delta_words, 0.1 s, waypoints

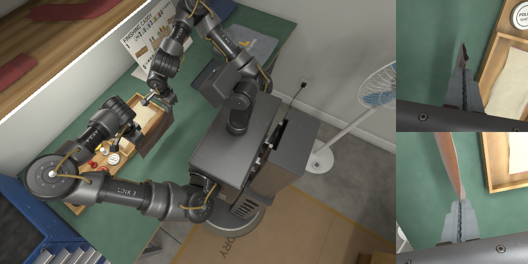R -171 793 524, 0 100 -1, -82 1 57, 2. L -286 792 354, 1 100 -1, -82 1 57, 2. Base. Camera 958, -4 89 45, 100 4 0

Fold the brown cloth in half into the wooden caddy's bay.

R left 3 down 1 near 2 tipaway 0 close 2 L left 3 down 2 near 2 tipaway 0 close 2
